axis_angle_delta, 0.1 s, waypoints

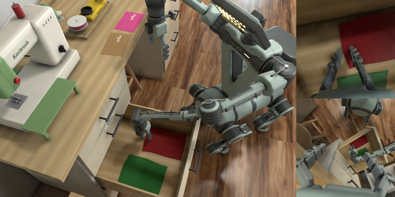R 494 -115 851, 0 0 -100, 0 100 0, 116. L 655 2 385, -11 -2 -99, -73 68 7, 26. Camera 843 605 1577, -21 -56 -80, -89 45 -8

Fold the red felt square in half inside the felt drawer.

right position: 0.0 0.0 -0.1; rotation: 0.03 1.00 -0.05 0.1
left position: 0.0 0.0 -0.3
